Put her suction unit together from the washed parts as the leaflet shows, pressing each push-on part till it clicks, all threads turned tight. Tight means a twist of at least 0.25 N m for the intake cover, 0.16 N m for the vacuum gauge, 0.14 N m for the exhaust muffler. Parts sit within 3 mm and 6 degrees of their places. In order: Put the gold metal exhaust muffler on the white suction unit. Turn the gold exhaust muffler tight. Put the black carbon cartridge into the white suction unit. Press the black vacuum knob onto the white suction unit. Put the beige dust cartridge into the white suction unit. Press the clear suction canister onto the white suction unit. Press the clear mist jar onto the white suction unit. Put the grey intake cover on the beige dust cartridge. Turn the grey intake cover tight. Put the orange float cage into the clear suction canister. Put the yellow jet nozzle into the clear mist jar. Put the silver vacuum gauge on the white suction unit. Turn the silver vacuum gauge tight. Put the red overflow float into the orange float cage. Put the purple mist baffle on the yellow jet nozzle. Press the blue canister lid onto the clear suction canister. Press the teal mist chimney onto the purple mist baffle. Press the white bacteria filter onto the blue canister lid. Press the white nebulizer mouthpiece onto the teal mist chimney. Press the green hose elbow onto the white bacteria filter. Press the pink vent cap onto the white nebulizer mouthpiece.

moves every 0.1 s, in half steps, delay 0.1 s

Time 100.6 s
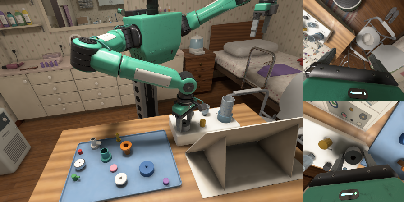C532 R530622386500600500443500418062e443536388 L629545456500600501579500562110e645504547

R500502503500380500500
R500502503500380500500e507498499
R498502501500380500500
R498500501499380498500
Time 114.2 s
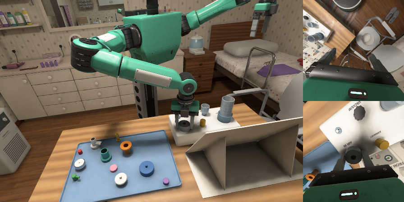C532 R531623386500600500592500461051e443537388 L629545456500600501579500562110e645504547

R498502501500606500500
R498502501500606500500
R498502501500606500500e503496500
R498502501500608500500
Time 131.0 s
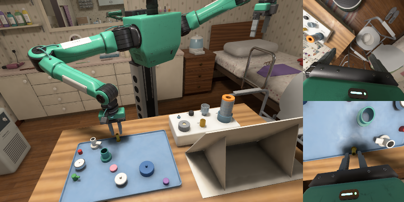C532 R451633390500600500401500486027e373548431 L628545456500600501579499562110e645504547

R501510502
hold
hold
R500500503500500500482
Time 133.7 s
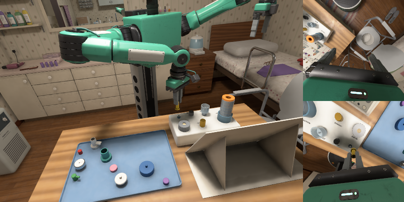C532 R532600404500600500435500424013e445527389 L629545456500600501579499562110e645504547

R613482522502476499500
R600488519499480498500
R577500515499486498500
R553508511499492498500
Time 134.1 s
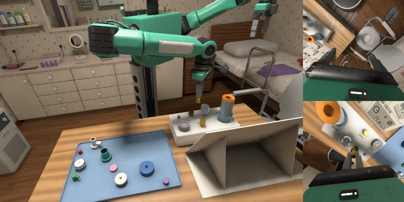C532 R555596409500600500449500414013e467525389 L629545456500600501579500562110e645504547

R524516504
R506516501
hold
R496504501
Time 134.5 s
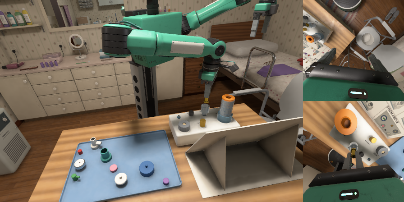C532 R560599410500600500451500413013e471527389 L629545456500600501579500562110e645504547

hold
hold
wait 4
R496502501
hold
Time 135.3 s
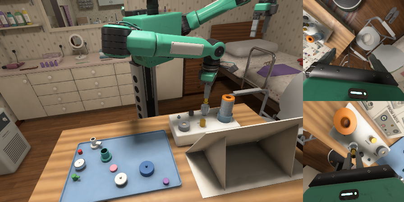C532 R560599410500600500451500413013e471527389 L629545456500600501579500562110e645504547

hold
R498500501
hold
R498506501500498500500
R498512501
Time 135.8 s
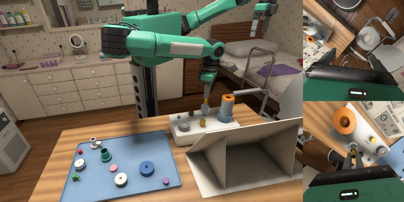C532 R560599410500600500451500413013e470527389 L629545456500600501579500562110e645504547

R498522501
R498528501
R498534501
R498536501
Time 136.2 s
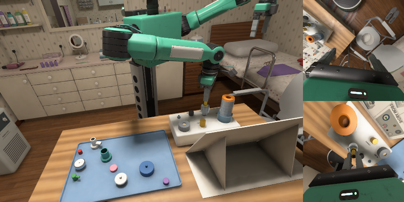C532 R560605410500600500451500413013e471530389 L629545456500600501579500562110e645504547

R498532501
R497530503
R497522503
R498514501
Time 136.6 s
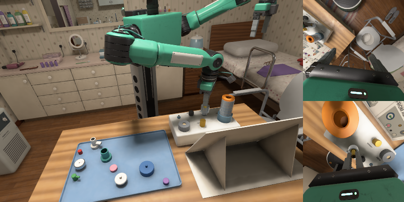C532 R560611410500600500451500413013e472533389 L629545456500600501579500562110e645504547

R498508501
hold
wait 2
R498502501
hold
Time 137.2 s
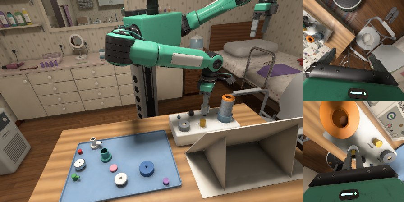C532 R560611410500600500451500413013e472533389 L629545456500600501579500562110e645504547

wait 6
R498500501500500500512
hold
hold
R498502501
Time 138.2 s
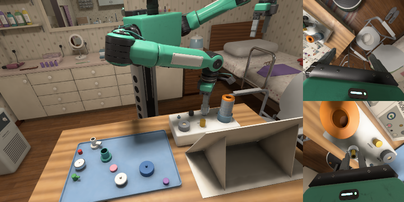C532 R560611410500600500451500413025e472533389 L629545456500600501579500562110e645504547

R498500501
R498496501
R494490499
R477478493500496500500
R453470484500492500500
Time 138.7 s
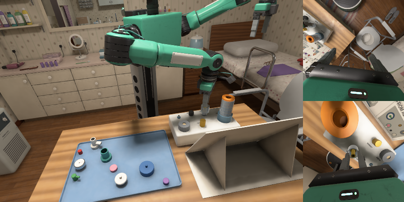C532 R558609409500600500452500412025e470532388 L629545456500600501579500562110e645504547

R421474472502486499500
R392484461502480499506
R377494456500476500500e376500505
R373500454498474501510e370500515
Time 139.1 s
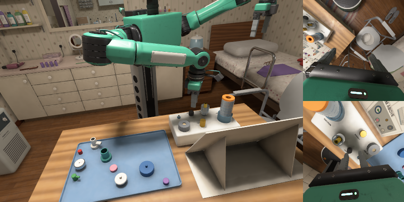C532 R538605401501600500465500406031e447531388 L629545456500600501579500562110e645504547

R373506454500472500500e372508523
R374508455500470500510
R371510455500468503500
R374514455500468503506
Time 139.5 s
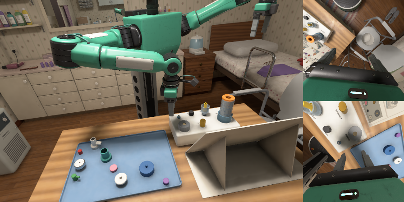C532 R511606391500600500486500401051e419535395 L629545456500600501579500562110e645504547

R374516453500468500500
R374518455500466500500
R375518457498466501500
R374518455498466501500
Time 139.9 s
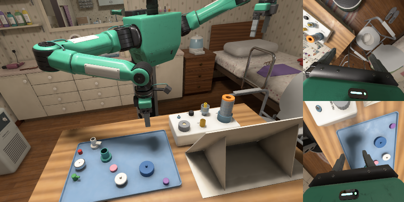C532 R484610380501600500511500401057e395541408 L628545456500600501579500562110e645504547

R375520454501466502500
R377524456501466502500
R377526456498468501500
R375526457498468501500
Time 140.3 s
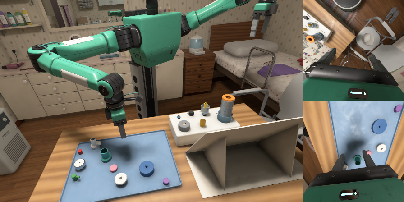C532 R457614370501600501535500406057e381545422 L628545456500600501579500562110e645504547

R378528457498470501500e465514549
R380532456498472501500e471514541
R384536458500474500500e480512532
R392540461500478500500e488508520
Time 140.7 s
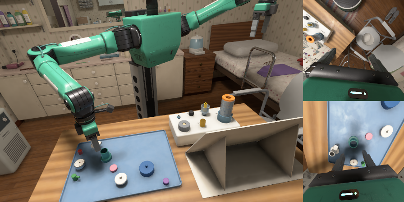C532 R431621360501600501554500416057e373548431 L628544456500600501579499562110e644504547

R414544470498482501500
R437544479498488501500
R467534491498494501500
R490522498
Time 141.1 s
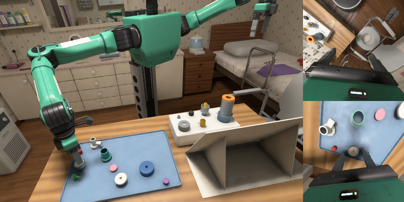C532 R417630355501600501561500421057e373548432 L628545456500600501579499562110e645504547

R501510502498498501500
hold
hold
R500500503
hold
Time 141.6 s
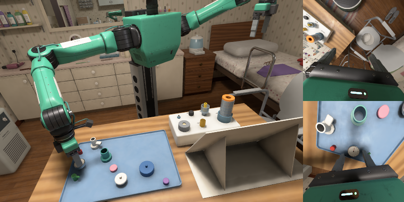C532 R417631354500600500562500422057e373548432 L628545456500600501579499562110e645504547

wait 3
R503500503
hold
R503498503
hold
hold
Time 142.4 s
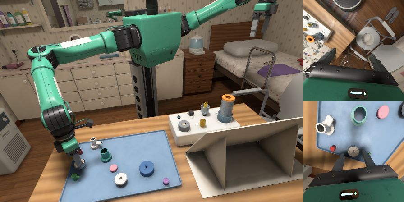C532 R417631355500600500562500422057e373548432 L628545456500600501579499562110e645504547

R500502503
R500508503
R501518502
R501530502
